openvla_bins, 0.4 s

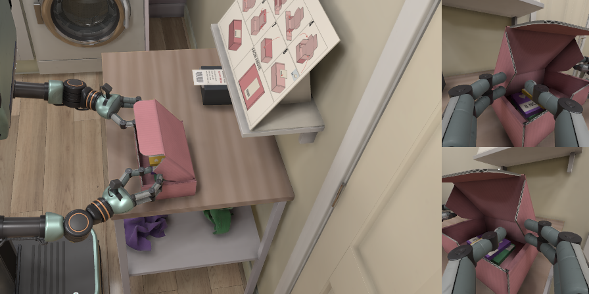R -184 78 1301, 71 -49 50, 70 57 -44, 26, tips 0 -22 146, 12 21 147, -12 21 147. L -229 -87 1436, 93 33 -17, -36 71 -60, 27, tips 0 22 146, 12 -21 146, -12 -22 147. Base. Camera 1967, 10 -64 -76

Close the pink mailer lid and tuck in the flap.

115 132 124 129 128 126 54 128 128 128 128 128 128 128 128 128 114 127 127 128 129 129 55 128 128 128 128 128 128 128 128 128 128 128 128
